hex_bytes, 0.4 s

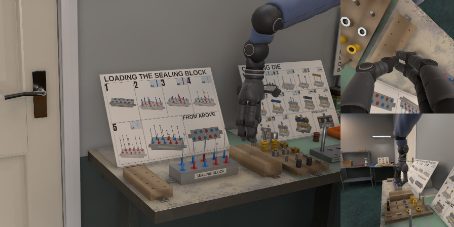R 262 455 1448, -2 99 -10, -51 -10 -85, 0, tips 0 -7 176, 15 6 178, -15 5 178. Base. Camera 559, 1 26 96, 100 -3 0

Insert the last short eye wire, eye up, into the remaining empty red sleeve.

8158794F18127EE839FFF800800800800800800800800800800800800
